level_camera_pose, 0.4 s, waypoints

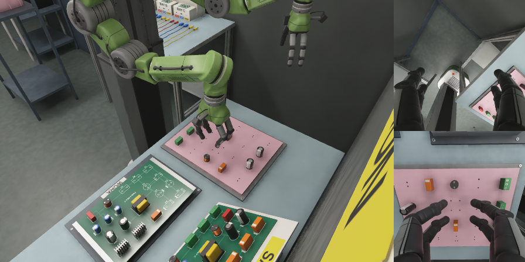R 33 618 583, -1 100 -1, -78 0 63, 42, tips 19 -29 146, 18 29 147, -18 28 147, -18 -28 147. L 329 490 881, 0 100 0, -5 0 -100, 126, tips 18 74 147, 18 -74 147, -18 -74 147, -18 74 147. Base. Camera 682, -2 71 70, 100 3 0
R508654396499600499422500563042t500500500i500500500m500500500r500500500 L582623470500600500495500400126t500500500i500500500m500500500r500500500 B500500500

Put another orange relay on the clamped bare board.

R525657412500600500422500563042t500499500
